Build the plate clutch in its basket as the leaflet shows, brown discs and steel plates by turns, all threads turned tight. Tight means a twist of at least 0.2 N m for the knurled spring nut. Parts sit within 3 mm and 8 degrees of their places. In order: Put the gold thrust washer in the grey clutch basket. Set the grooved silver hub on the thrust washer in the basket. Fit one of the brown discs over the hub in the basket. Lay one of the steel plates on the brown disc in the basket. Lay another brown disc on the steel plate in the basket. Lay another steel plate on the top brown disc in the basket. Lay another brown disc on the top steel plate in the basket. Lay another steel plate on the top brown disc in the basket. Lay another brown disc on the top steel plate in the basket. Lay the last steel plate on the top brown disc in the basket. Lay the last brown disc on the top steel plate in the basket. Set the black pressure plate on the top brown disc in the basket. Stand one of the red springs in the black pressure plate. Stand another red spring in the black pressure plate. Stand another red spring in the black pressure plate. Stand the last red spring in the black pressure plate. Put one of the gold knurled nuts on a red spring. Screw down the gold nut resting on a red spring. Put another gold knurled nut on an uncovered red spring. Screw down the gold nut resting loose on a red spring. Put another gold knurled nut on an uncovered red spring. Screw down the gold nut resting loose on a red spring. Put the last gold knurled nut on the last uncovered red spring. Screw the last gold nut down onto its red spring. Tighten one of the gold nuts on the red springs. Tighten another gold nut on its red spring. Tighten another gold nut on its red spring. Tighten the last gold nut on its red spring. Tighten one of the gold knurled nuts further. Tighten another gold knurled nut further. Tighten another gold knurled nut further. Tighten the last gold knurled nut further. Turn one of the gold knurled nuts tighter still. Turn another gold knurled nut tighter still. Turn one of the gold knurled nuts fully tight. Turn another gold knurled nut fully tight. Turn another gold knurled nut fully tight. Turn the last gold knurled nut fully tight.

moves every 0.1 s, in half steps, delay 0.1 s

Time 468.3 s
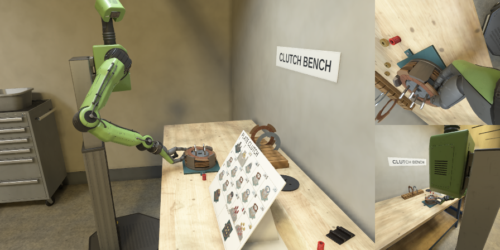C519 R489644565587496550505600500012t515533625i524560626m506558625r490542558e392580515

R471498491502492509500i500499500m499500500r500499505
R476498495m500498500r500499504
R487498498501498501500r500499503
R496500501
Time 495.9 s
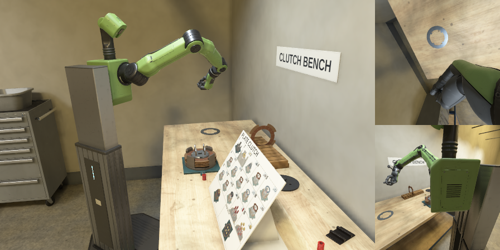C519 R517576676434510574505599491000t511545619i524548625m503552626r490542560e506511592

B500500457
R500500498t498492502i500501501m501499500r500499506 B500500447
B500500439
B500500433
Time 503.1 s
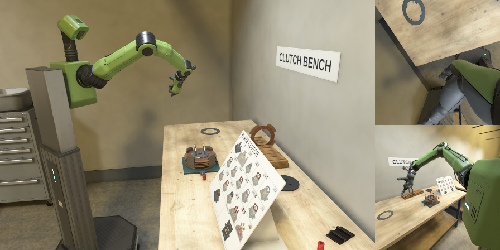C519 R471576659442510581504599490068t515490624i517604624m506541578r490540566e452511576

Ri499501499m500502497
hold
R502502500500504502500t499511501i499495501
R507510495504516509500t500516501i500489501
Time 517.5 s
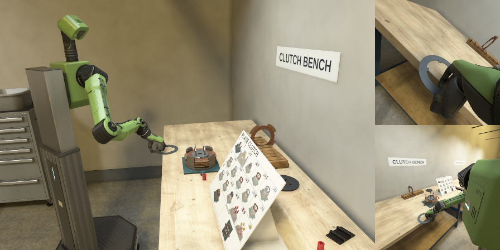C519 R448665613500600500595500532007t518532606i518564607m507545564r490542557e403601535

Rt500495501i499505500
Rt499494501i499506501m500499503r500499503
Rt499495500i499505501m500500506r500499505
Rm500500506r500498506
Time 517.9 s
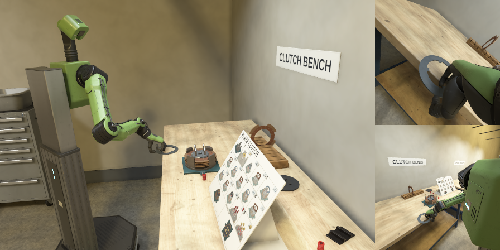C519 R448665613500600500595500532016t518526607i517570607m507544566r490542559e403601535

Ri500499500m500500506r500499505
Rm499499504r500499504
R500490500t500499500m499499503r500500502
R500476500500502498500r500500501
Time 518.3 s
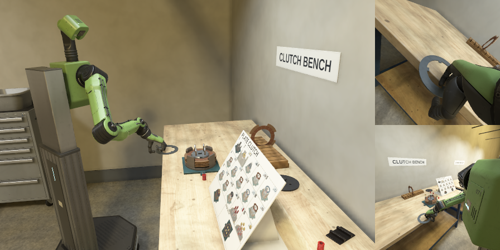C519 R448665613500600500595500532017t517524606i517570608m506543573r490540565e403601535

R504464497m500500501
R507458493501500496500
R507452493503496495500
R503446495504494497500
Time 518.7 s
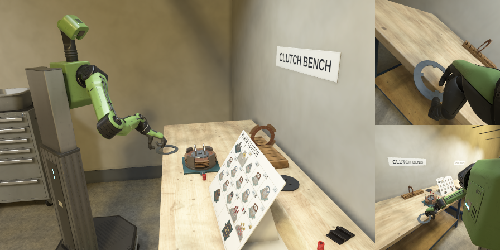C519 R449657612502600501595497532018t517524606i517570608m506543574r490540566e410594533

R496452501504492499500
R491464506502494502500
R491478506503496504500
R494490501500498502500
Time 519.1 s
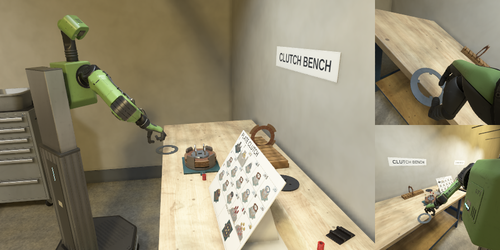C519 R449649613502600503593497536018t517524606i517570608m506543574r490540566e427575532

hold
hold
R500500500
Rt500499502i500502503m500500502
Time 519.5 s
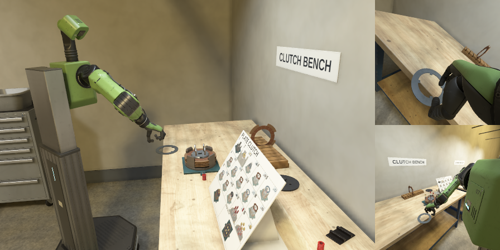C519 R448648613502600503593497537018t517524606i517570608m506543574r490540566e431570534

Rt501492511i500511513m499502516
Rt502479517i501524517m499516537
Rt499470513i503527511m500547545
Rt499474505i506521503m501558532
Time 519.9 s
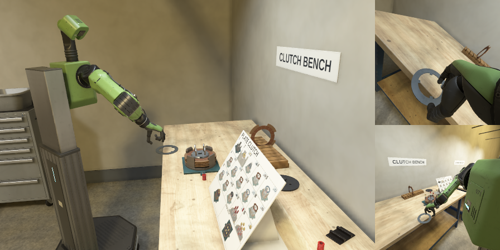C519 R448648613502600503593497537047t519509622i517590624m505551604r490540566e431571534

Rt497485500i504508500m501540512
Rt498494499i504504499m501521500
hold
hold
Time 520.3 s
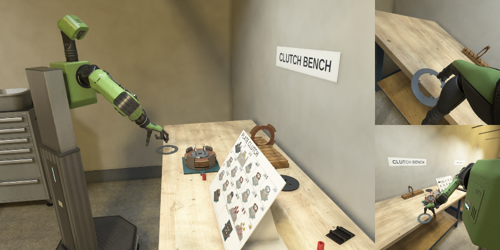C519 R448648613502600503593497537096t515488623i523601626m506604625r490540566e431571534

B500500493
B500500478
B500500459
B500500445
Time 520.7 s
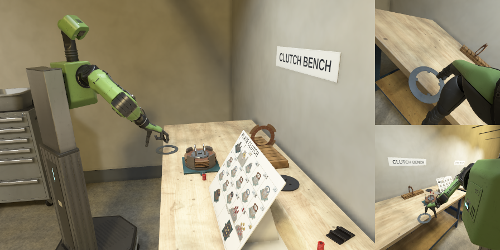C519 R448648609502600503594497533096t515488623i523601626m506606625r490540566e429571531

R500500498 B500500438
B500500439
B500500448
B500500463
